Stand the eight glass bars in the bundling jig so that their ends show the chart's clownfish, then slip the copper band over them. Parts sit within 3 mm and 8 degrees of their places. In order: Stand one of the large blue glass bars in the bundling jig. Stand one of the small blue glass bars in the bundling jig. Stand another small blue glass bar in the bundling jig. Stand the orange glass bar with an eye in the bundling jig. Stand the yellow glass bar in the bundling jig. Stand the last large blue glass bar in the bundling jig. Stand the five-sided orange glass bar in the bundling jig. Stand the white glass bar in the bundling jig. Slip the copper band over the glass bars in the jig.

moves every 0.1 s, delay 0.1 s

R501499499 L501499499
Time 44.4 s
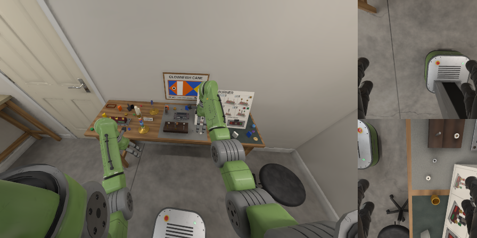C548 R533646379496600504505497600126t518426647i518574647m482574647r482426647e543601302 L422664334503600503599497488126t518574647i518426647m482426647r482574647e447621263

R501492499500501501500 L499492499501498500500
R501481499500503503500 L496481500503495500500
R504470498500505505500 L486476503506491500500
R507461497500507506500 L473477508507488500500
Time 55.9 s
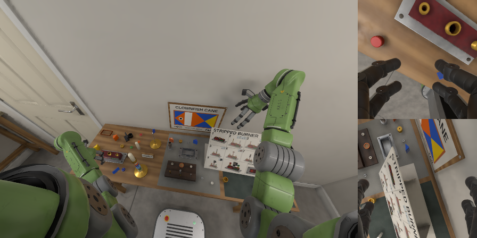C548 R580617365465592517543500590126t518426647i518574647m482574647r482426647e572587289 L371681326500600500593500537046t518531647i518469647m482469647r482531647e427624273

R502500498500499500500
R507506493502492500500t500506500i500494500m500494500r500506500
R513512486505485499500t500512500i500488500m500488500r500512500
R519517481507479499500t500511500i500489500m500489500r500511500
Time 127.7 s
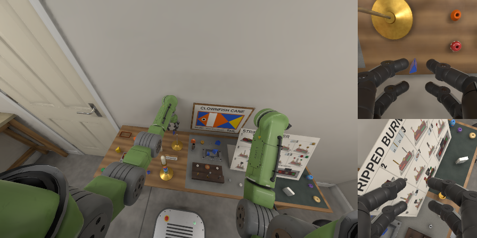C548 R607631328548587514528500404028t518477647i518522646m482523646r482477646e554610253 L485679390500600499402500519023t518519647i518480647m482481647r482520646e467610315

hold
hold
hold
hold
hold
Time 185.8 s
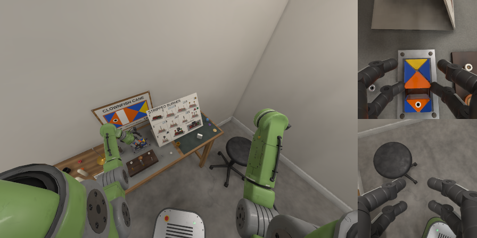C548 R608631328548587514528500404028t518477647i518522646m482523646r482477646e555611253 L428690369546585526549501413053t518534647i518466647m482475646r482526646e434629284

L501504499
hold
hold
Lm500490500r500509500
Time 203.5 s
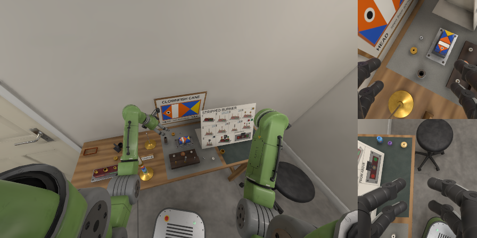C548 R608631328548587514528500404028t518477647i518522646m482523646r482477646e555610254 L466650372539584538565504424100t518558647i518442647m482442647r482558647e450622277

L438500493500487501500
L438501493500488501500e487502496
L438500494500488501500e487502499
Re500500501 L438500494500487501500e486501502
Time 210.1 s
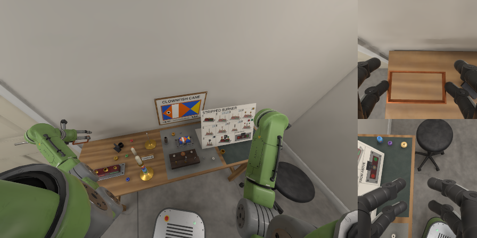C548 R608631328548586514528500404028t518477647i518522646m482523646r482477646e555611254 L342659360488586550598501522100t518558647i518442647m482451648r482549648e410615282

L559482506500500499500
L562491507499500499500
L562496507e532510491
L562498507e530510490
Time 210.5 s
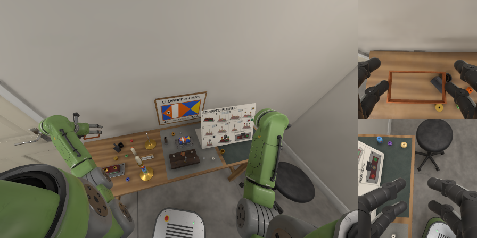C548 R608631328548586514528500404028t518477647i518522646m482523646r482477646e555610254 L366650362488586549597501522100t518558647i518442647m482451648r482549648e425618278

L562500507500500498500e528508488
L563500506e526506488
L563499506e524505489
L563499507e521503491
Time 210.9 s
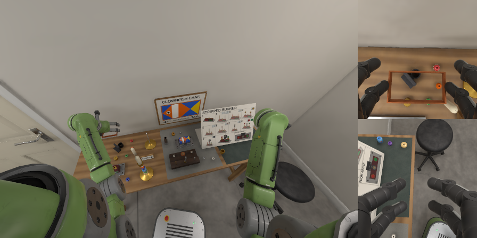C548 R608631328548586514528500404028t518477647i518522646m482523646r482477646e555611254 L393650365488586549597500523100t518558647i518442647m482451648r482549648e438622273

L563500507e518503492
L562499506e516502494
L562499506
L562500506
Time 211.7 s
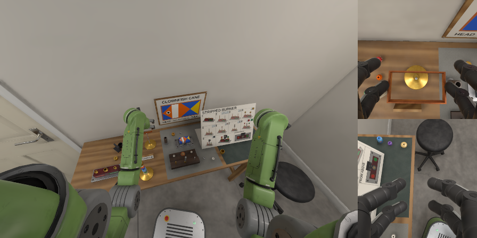C548 R607631328548586514528500404028t518477647i518522646m482523646r482477646e555611254 L447650372488586549597500523100t518558647i518442647m482451648r482549648e452623269

L561499506
L561499505
L561501505501500499500
Re500499501 L560504505e522499516
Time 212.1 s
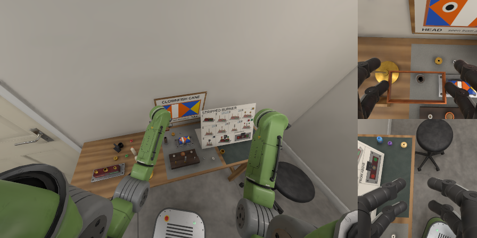C548 R607631328548586514528500404028t518477647i518522646m482523646r482477646e554611254 L474650375488586549597500523100t518558647i518442647m482451648r482549648e459621275

L557512505
L553522505
L542534504
L530542503500501499500
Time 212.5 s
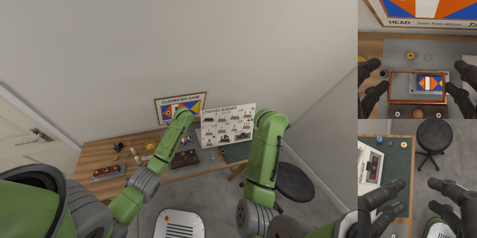C548 R607631328548587514528500404028t518477647i518522646m482523646r482477646e554610253 L500656378488586549597500524100t518558647i518442647m482451648r482549648e469620282

L516544501499501499500
L506540500
L500535499
L498529499
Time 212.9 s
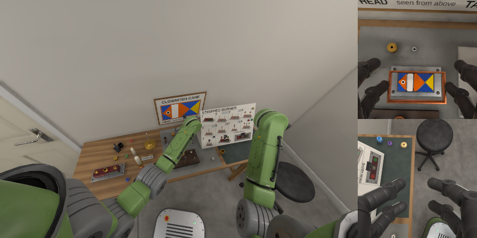C548 R607631328548587514528500404028t518477647i518522646m482523646r482477646e554610253 L509674379488587548597500524100t518558647i518442647m482451648r482549648e473622284

L497521499
L498515499
L499508499
hold
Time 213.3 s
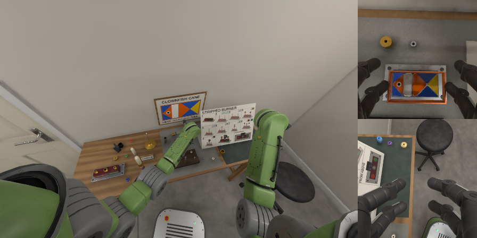C548 R607631328548587514528500404028t518477647i518522646m482523646r482477646e554610253 L509685379489587548597500523100t518558647i518442647m482451648r482549648e473625284

hold
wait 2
L498499499
L497499499
hold
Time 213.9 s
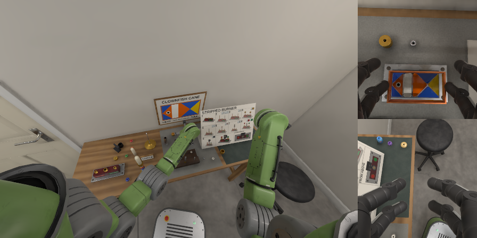C548 R607631328548587514528500404028t518477647i518522646m482523646r482477646e554610253 L509685379489587549597499523100t518558647i518442647m482451648r482549648e473625284

hold
hold
L499500499
L499502499
L499503499500499500500
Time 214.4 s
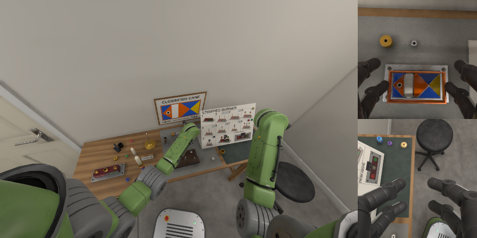C548 R607631328548587514528500404028t518477647i518522646m482523646r482477646e554610253 L508686379489587549597499523100t518558647i518442647m482451648r482549648e473625284

L499502499
L499502499500500500500
L499503499
L499503500
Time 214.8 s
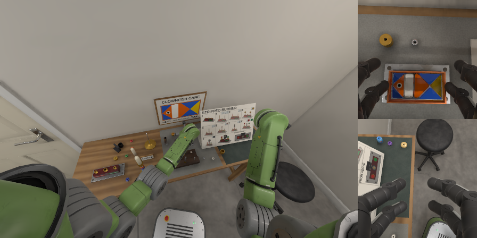C548 R607631328548587514528500404028t518477647i518522646m482523646r482477646e554610253 L508687379488587548597500524100t518558647i518442647m482451648r482549648e473626284

L500504499
L499505499
L499505499
L499504499
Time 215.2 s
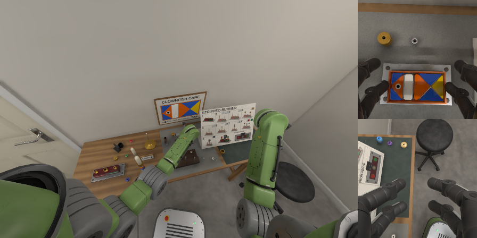C548 R607631328548587514528500404028t518477647i518522646m482523646r482477646e554610253 L508690379488587548597500524100t518558647i518442647m482451648r482549648e473626284

L499504499
L499505499
L499505499
L500504499
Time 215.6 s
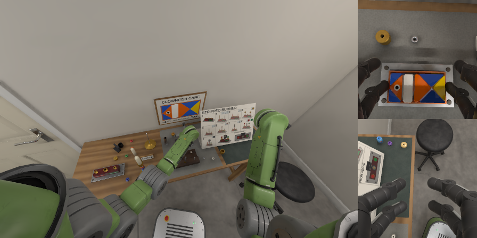C548 R607631328548587514528500404028t518477647i518522646m482523646r482477646e554610253 L508692379488587548597500524100t518558647i518442647m482451648r482549648e473626285

hold
hold
L499500499m500496500r500504500
Lm500490499r500511499
Lm500487499r500514498
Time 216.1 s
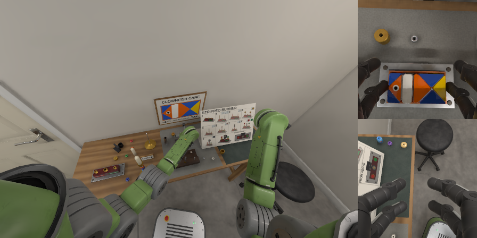C548 R607631328548587514528500404028t518477647i518522646m482523646r482477646e554610254 L508693379489587548597500524100t518558647i518442647m482449648r482551648e473627285

hold
L499499499m500497500r500502500
Lm500501500r500497501
Lm500502500r500496501
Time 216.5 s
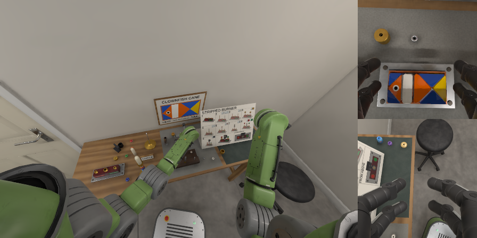C548 R607631328548587514528500404028t518477647i518522646m482523646r482477646e554610253 L508693379489587548597500524100t518558647i518442647m482439647r482561646e473627285

Lr500497500
hold
hold
L499488499
L499475499
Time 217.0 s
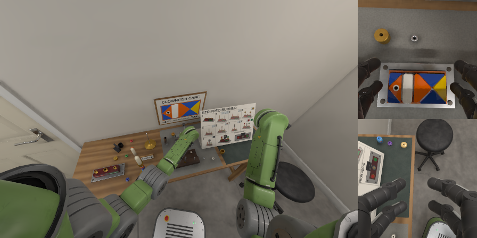C548 R607631328548587514528500404028t518477647i518522646m482523646r482477646e554610253 L508693379488587548597500524100t518558647i518442647m482440647r482558647e473627285

L499464499
L499458499
L499456498
L499456497
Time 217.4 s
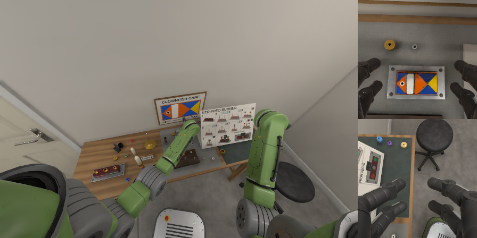C548 R607631328548587514528500404028t518477647i518522646m482523646r482477646e554610253 L508676379489587549597499523100t518558647i518442647m482440647r482558647e473624284

L498462495
L498468492
L497480488
L496489487
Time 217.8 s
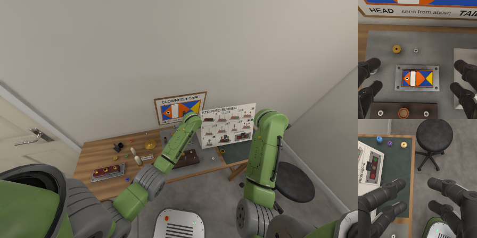C548 R607631328548587514528500404028t518477647i518522646m482523646r482477646e554610253 L508661376489587549597499523100t518558647i518442647m482440647r482558647e472620282

L497495491
hold
hold
hold
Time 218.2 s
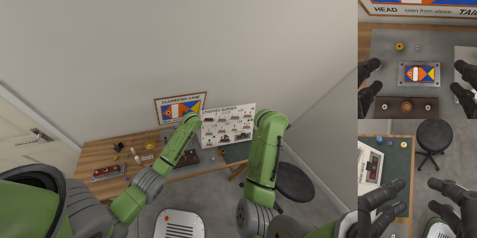C548 R607631328548587514528500404028t518477647i518522646m482523646r482477646e554610254 L507659373489587549597499523100t518558647i518442647m482440647r482558647e471620281

hold
hold
hold
hold
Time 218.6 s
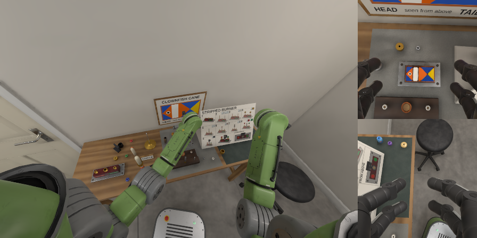C548 R607631328548587514528500404028t518477647i518522646m482523646r482477646e554610253 L507659373489587548597500524100t518558647i518442647m482440647r482558647e471620280

hold
hold
hold
hold
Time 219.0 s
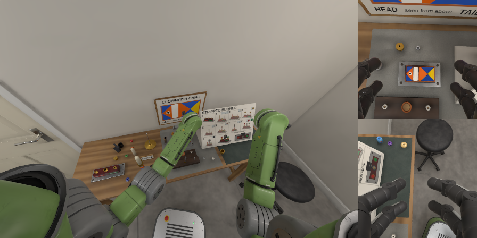C548 R607631328548587514528500404028t518477647i518522646m482523646r482477646e554610254 L507659373489587548597500524100t518558647i518442647m482440647r482558647e471620280

hold
hold
hold
hold
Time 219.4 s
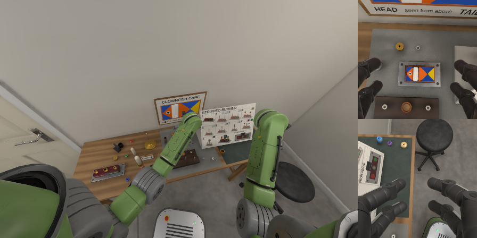C548 R607631328548587514528500404028t518477647i518522646m482523646r482477646e554610253 L507659373489587548597500524100t518558647i518442647m482440647r482558647e471620280

done
